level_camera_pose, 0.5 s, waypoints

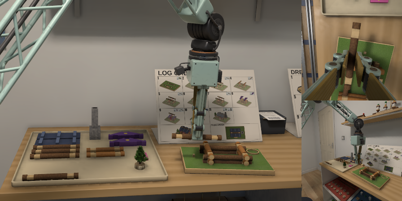R 164 410 1196, -2 100 0, -3 0 100, 17. Base. Camera 1355, 1 25 97, 100 -3 0
R541603549498600500497500600017 B500500500

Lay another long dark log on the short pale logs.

R567610550500600500499500600010
